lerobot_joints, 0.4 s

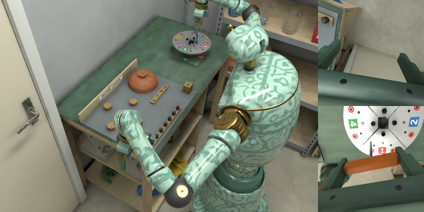R joints 112 76 -77 100 157 -147 -99, 443 -447 233, 0 1 -100, 8 -100 -1, 89. L joints 65 75 -33 113 151 -149 94, 422 420 169, -1 0 -100, -1 100 0, 110. Torso joints 246. Base. Camera 74 994 1178, 26 -63 -74, -92 -40 2
{"right_j1.pos": 112.2, "right_j2.pos": 76.3, "right_j3.pos": -76.8, "right_j4.pos": 100.5, "right_j5.pos": 157.0, "right_j6.pos": -147.2, "right_j7.pos": -99.1, "right_grip.pos": 81, "left_j1.pos": 64.5, "left_j2.pos": 75.2, "left_j3.pos": -32.6, "left_j4.pos": 112.8, "left_j5.pos": 150.7, "left_j6.pos": -148.9, "left_j7.pos": 94.4, "left_grip.pos": 100, "t1.pos": 246.3, "forward.pos": 0.0, "left.pos": 0.0, "turn_left.pos": 0.0}

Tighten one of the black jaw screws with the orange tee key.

{"right_j1.pos": 111.7, "right_j2.pos": 76.8, "right_j3.pos": -76.2, "right_j4.pos": 93.3, "right_j5.pos": 154.9, "right_j6.pos": -148.9, "right_j7.pos": -119.5, "right_grip.pos": 72, "left_j1.pos": 64.8, "left_j2.pos": 75.3, "left_j3.pos": -32.7, "left_j4.pos": 112.8, "left_j5.pos": 150.9, "left_j6.pos": -149.0, "left_j7.pos": 94.5, "left_grip.pos": 100, "t1.pos": 245.3, "forward.pos": 0.0, "left.pos": 0.0, "turn_left.pos": 0.0}
